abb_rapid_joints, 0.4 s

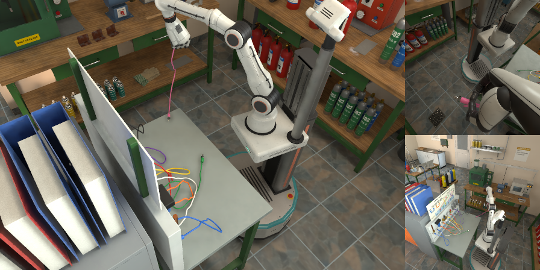R joints 56 26 65 -147 -124 54, 327 -538 332, 3 -51 -86, -44 76 -47, 0, tips 24 56 156, 26 75 158, 9 64 89, -14 61 79, -31 59 72. Torso joints 540. Base. Camera 831 953 1409, -26 -58 -77, -92 39 1
MoveAbsJ [55.9,26.1,64.6,-147.3,-123.6,53.5], vmax, fine, tool0;
g_MoveTo 0.0;
Set_thumb [24.5,56.4,155.6];
Set_index [26.2,74.6,158.0];
Set_middle [9.3,63.8,88.8];
Set_ring [-14.5,61.4,79.1];
Set_little [-31.2,59.2,72.1];
Set_torso [540.2];
Set_base [0.0,0.0,0.0];

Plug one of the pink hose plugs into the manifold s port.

MoveAbsJ [58.1,21.3,70.0,-143.0,-112.4,57.4], vmax, fine, tool0;
Set_thumb [26.6,71.9,147.0];
Set_index [29.7,59.4,148.5];
Set_middle [9.3,63.9,88.8];
Set_ring [-15.0,62.1,79.0];
Set_little [-30.2,58.7,72.7];
Set_base [-0.1,0.0,0.0];
